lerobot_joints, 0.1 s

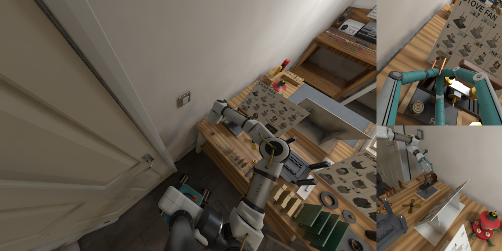R joints 116 1 -116 78 -124 75 15, 771 48 186, 81 -25 -53, -30 -95 -1, 0, tips 0 -6 200, 4 4 199, -4 4 198. Torso joints 289. Base. Camera 108 32 995, 39 26 -88, 54 -84 0
{"j1.pos": 115.6, "j2.pos": 0.7, "j3.pos": -116.3, "j4.pos": 77.7, "j5.pos": -123.7, "j6.pos": 75.5, "j7.pos": 14.6, "grip.pos": 0, "thumb_x.pos": 0.0, "thumb_y.pos": -6.3, "thumb_z.pos": 199.5, "index_x.pos": 4.1, "index_y.pos": 4.1, "index_z.pos": 198.9, "middle_x.pos": -4.1, "middle_y.pos": 4.1, "middle_z.pos": 198.5, "t1.pos": 288.9, "forward.pos": 0.0, "left.pos": 0.0, "turn_left.pos": 0.0}

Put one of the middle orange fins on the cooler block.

{"j1.pos": 115.1, "j2.pos": 1.3, "j3.pos": -115.3, "j4.pos": 75.8, "j5.pos": -121.5, "j6.pos": 74.4, "j7.pos": 11.6, "grip.pos": 10, "thumb_x.pos": 0.0, "thumb_y.pos": 12.4, "thumb_z.pos": 192.1, "index_x.pos": -14.0, "index_y.pos": -9.6, "index_z.pos": 189.0, "middle_x.pos": 12.9, "middle_y.pos": -8.7, "middle_z.pos": 189.5, "t1.pos": 288.9, "forward.pos": 0.0, "left.pos": 0.0, "turn_left.pos": 0.0}
